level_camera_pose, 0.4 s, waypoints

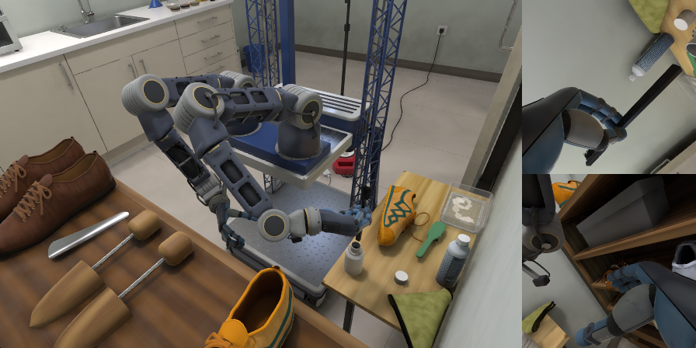R -93 661 607, 90 20 -39, -40 -1 -92, 76, tips 12 -5 104, 18 84 105, 3 83 105, -11 84 102. L 191 552 543, 74 5 67, -67 0 74, 5, tips 13 -30 105, 20 -47 106, 6 -47 105, -8 -37 47. Camera 787, -5 61 79, 100 9 0
R477665402590520461460499408076t500500500i500500500m500500500r500500500 L548638386574505567433500574005t500500500i500500500m500500500r500500500

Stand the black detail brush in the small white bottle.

L546641386574500568432500574000t503482493i498509497m499507497r500501500
